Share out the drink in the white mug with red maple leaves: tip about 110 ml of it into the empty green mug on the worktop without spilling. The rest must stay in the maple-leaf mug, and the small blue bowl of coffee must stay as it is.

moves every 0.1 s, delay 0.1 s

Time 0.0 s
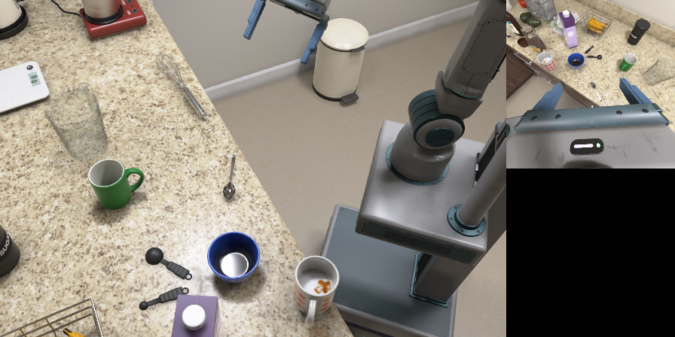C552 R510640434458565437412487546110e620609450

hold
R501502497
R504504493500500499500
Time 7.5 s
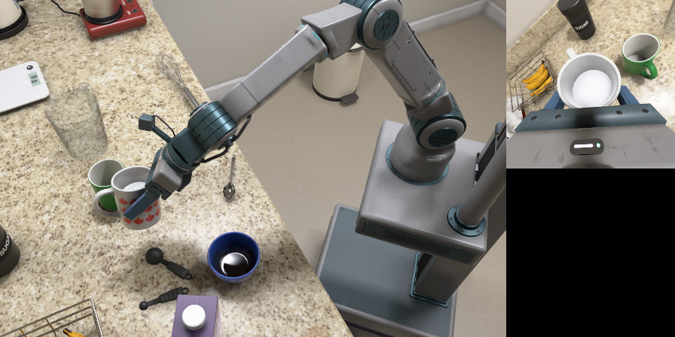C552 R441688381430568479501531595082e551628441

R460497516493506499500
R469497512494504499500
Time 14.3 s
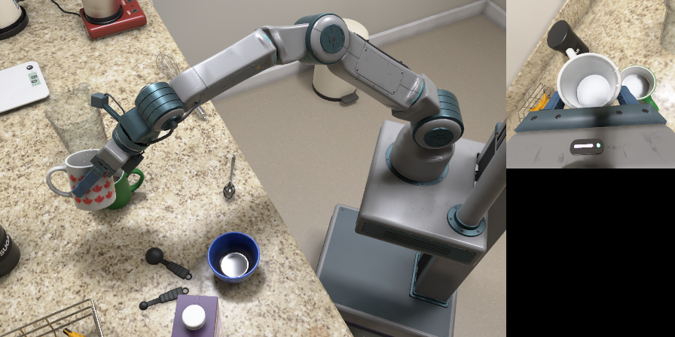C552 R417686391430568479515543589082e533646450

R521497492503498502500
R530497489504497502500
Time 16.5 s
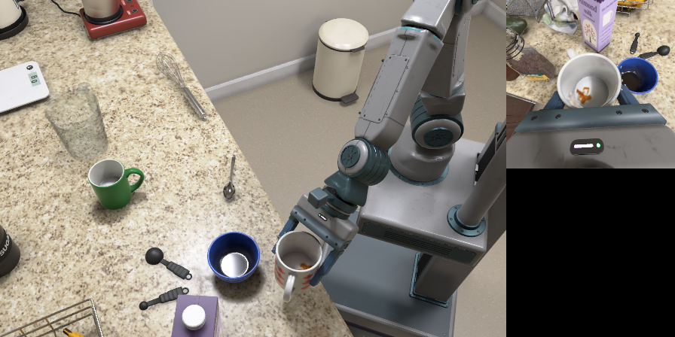C552 R520699349451569448427500568082e587611443

R514523494500496500500
R509523498500497500500
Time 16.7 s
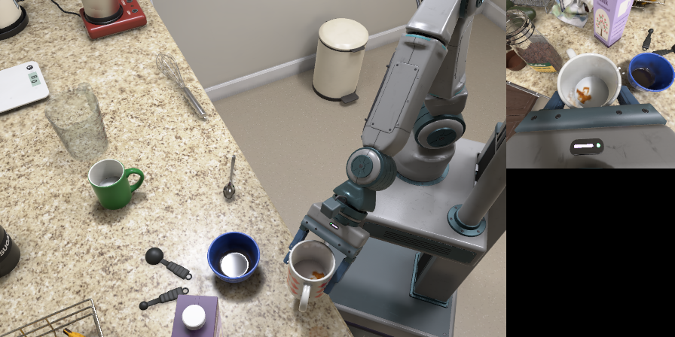C552 R525704347454570445423500564082e587611441

R504520500
R503517500
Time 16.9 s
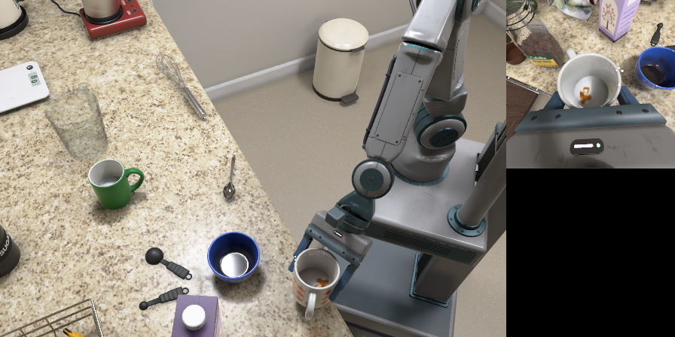C552 R527708346455570444422499563082e583613439

R502511499499500500500
R501507500
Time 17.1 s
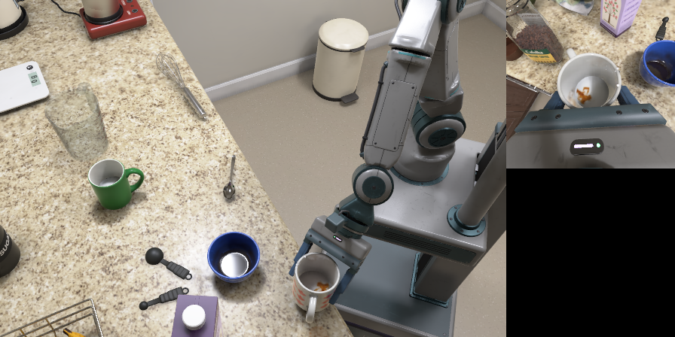C552 R528714346455570444422500562082e578614440

R500504501
hold
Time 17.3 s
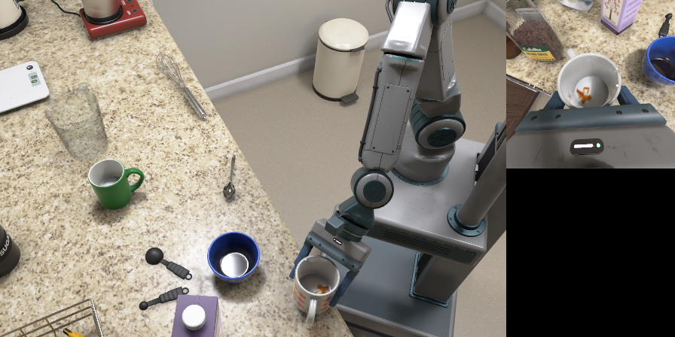C552 R528716346455570444422500562082e575615440

R500500500
hold
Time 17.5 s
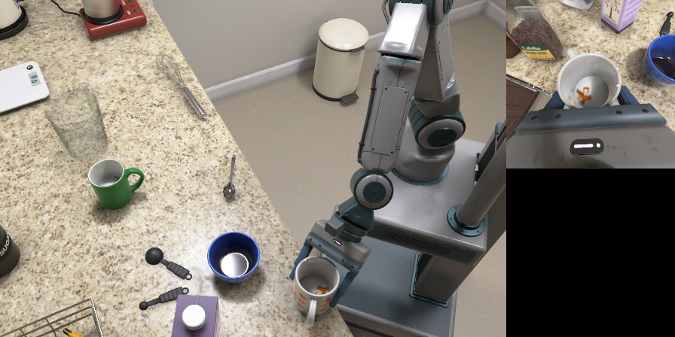C552 R528716346456569444422500562082e574616440

hold
R500499500
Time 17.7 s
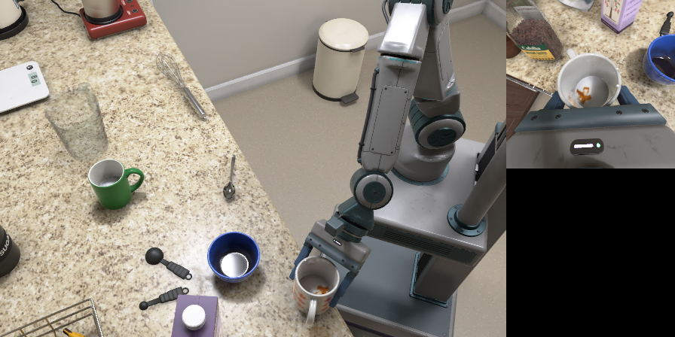C552 R528716346456569443422500562082e574616440

hold
hold
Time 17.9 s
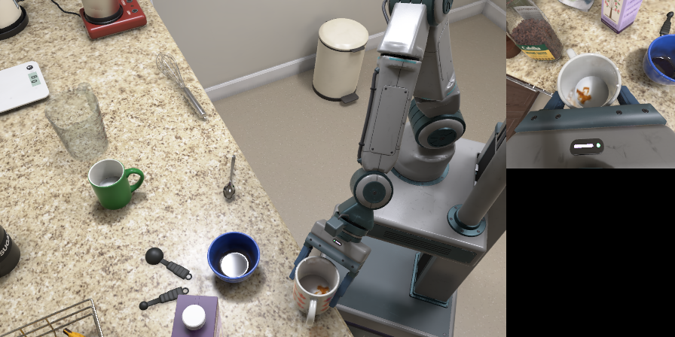C552 R528716346456570443422500562082e574616440

hold
R500500500500500500528
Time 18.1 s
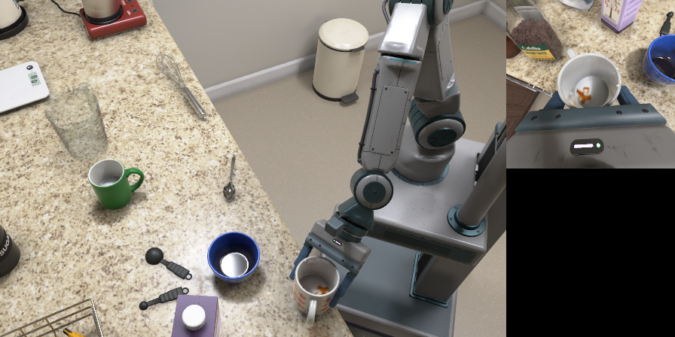C552 R528716346456570444422500562082e574616440

hold
hold
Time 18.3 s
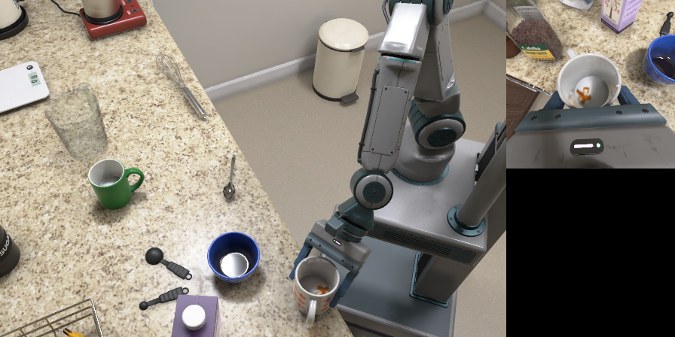C552 R528716346456570444422500562097e574616440

hold
R501499501
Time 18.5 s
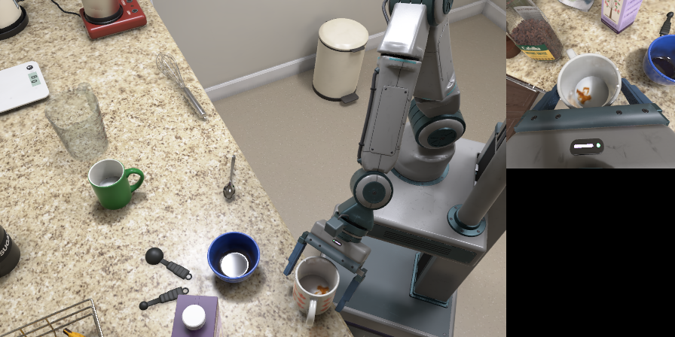C552 R528716346456570444422500562110e574616440

R503496504
R506490507
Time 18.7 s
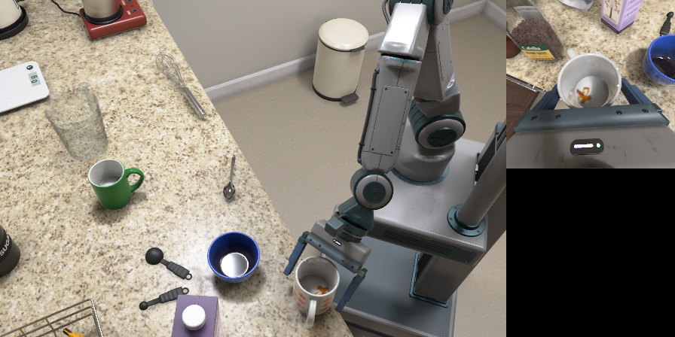C552 R528716346456570444422500562110e574616440

R509481512
R513474517
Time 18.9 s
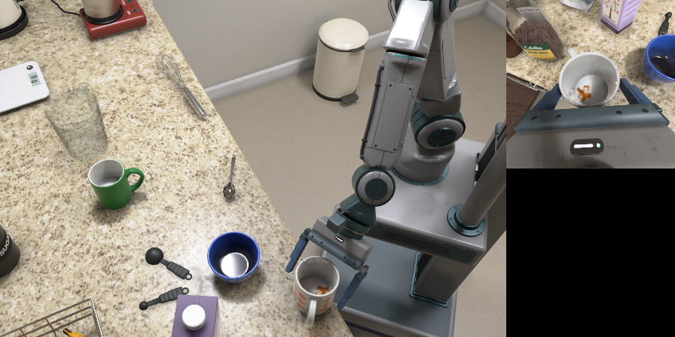C552 R529715347456570444422500562110e578614441

R516468521
R517464522
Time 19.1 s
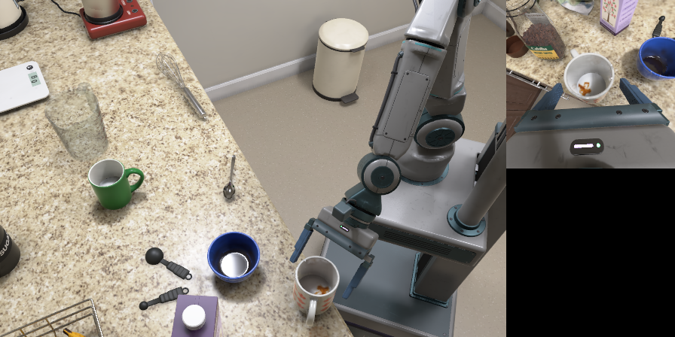C552 R532709351456570444422500562110e591611442

R517462521500500500500
R516461520
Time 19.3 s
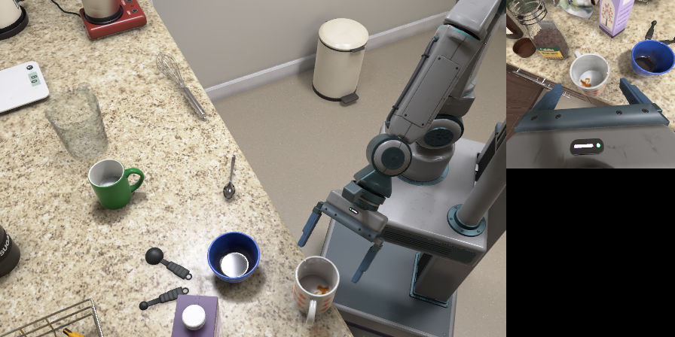C552 R535701355455569443422500562110e610609441

R513462517
R509467513
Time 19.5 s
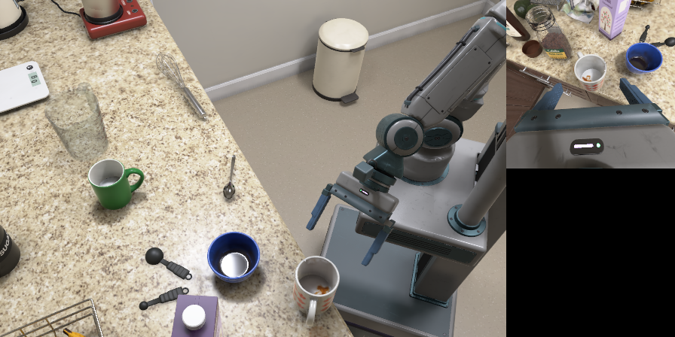C552 R539692360455569443421500562110e629611438

R505477508
R503486505
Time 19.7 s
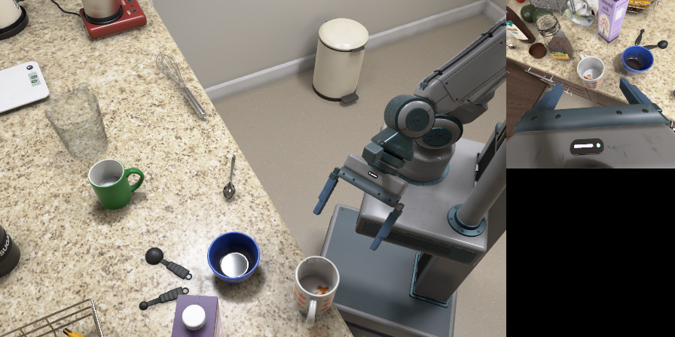C552 R542685363455569443422500562110e640615436

hold
hold
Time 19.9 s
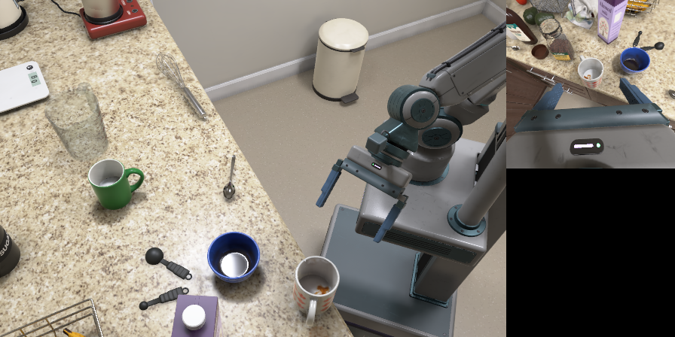C552 R542682364455570444422500562110e643616435

hold
hold
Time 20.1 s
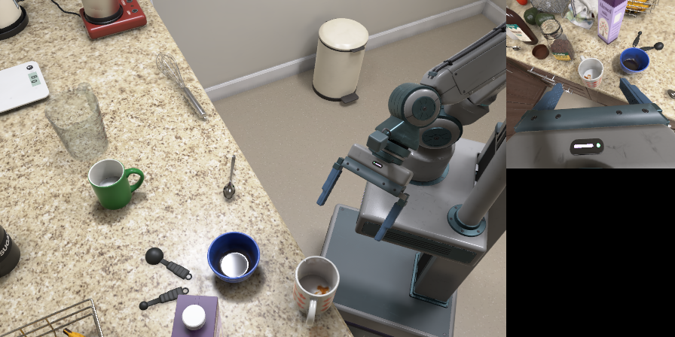C552 R543681364455570444422500562110e644616435

hold
hold
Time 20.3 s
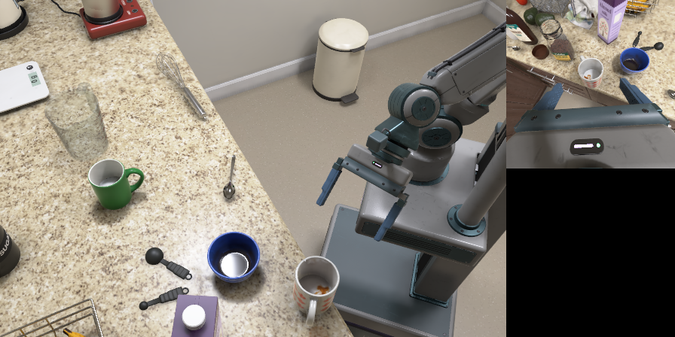C552 R542681364455570444422500562110e644616435

hold
hold
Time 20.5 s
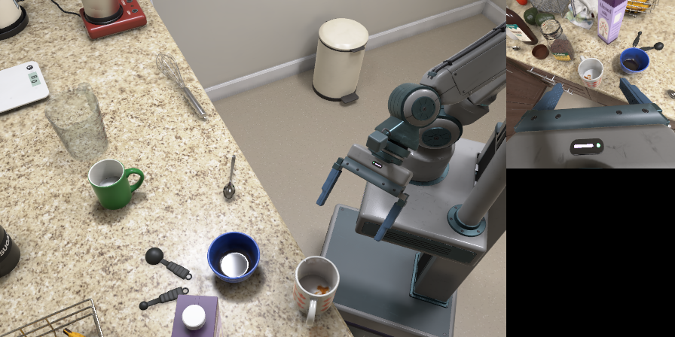C552 R542681364455570444422500562110e644616435

hold
hold
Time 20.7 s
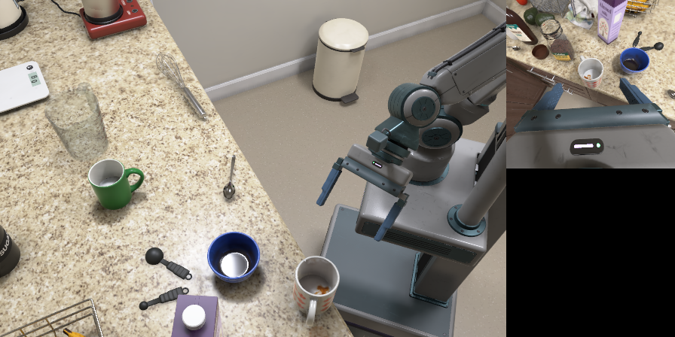C552 R542681364455570444422500562110e644616435

hold
hold
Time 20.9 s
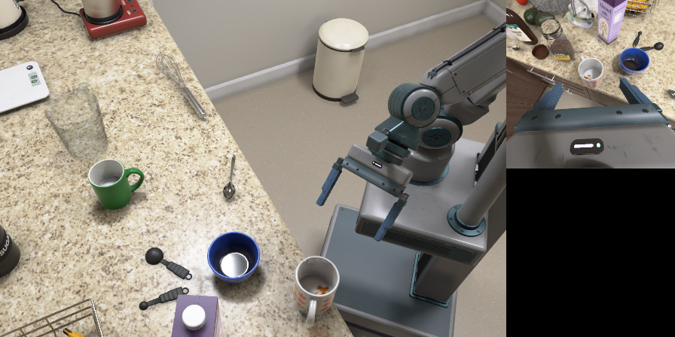C552 R542681364455570444422500562110e644616435

hold
hold
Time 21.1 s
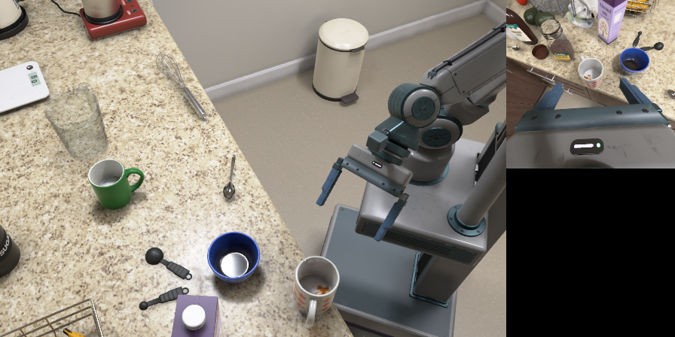C552 R542681364455570444422500562110e644616435

hold
hold
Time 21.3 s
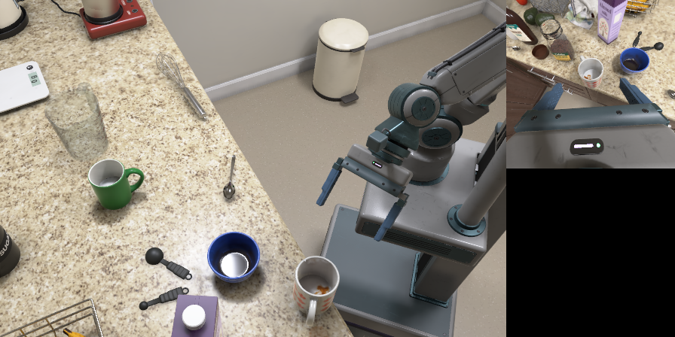C552 R542681364455570444422500562110e644616435

hold
hold
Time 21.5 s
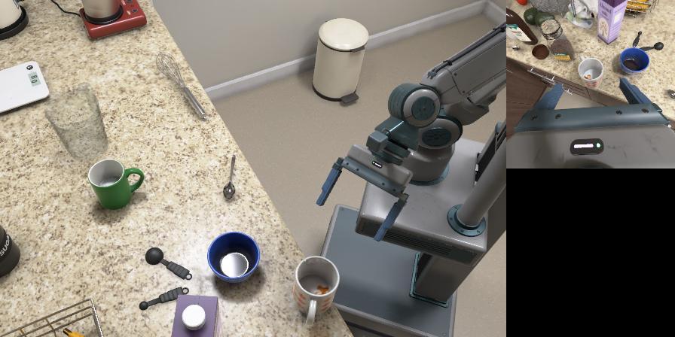C552 R542681364455570444422500562110e644616435

done
